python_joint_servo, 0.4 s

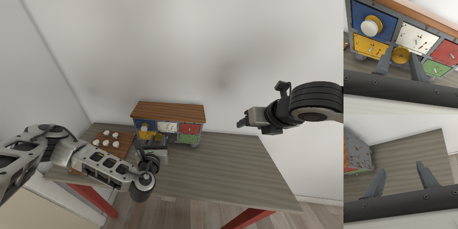R joints 121 56 -122 125 66 -62 -107, 472 -216 236, 56 2 -83, 5 -100 0, 62. L joints 63 36 -113 124 -27 -97 -63, 446 124 132, 98 5 -20, 8 -99 13, 36. Torso joints 480. Base. Camera 125 14 526, 78 12 -62, 16 -99 0
right.servo_j([2.105, 0.985, -2.136, 2.188, 1.155, -1.079, -1.868])
right.gripper.move(0.062)
left.servo_j([1.097, 0.635, -1.978, 2.163, -0.475, -1.702, -1.097])
left.gripper.move(0.036)
torso.move(0.480)
base.move(0.000, 0.000, 0.000)

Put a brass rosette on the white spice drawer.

right.servo_j([2.105, 0.986, -2.136, 2.188, 1.155, -1.078, -1.869])
left.servo_j([1.082, 0.510, -1.977, 1.981, -0.631, -1.728, -1.069])
left.gripper.move(0.028)
